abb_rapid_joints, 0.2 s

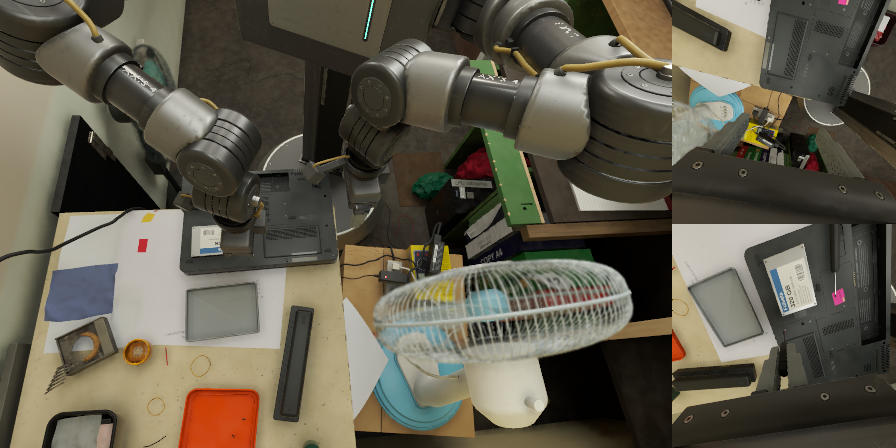R joints 102 1 -109 92 -70 11 71, 498 -16 860, 0 0 -100, -94 -34 0, 10. L joints 115 21 -107 137 -68 10 139, 370 148 927, 0 -1 -100, -91 -42 0, 92. Torso joints 663. Base. Camera 681 157 1529, -38 -3 -92, -32 94 10
T_ROB_R: MoveAbsJ [101.7,0.7,-109.4,92.0,-70.3,11.0,71.4], vmax, fine, tool0;
T_ROB_R: g_MoveTo 10.0;
T_ROB_L: MoveAbsJ [114.7,21.4,-107.4,136.8,-67.5,9.9,138.8], vmax, fine, tool0;
T_ROB_L: g_MoveTo 92.3;
Set_torso [663.5];
Set_base [0.0,0.0,0.0];

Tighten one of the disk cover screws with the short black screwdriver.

T_ROB_R: MoveAbsJ [101.6,0.5,-109.6,91.6,-70.4,11.3,71.0], vmax, fine, tool0;
T_ROB_R: g_MoveTo 0.0;
T_ROB_L: MoveAbsJ [114.7,21.4,-107.4,136.6,-67.5,10.0,138.7], vmax, fine, tool0;
Set_base [0.1,0.0,0.0];
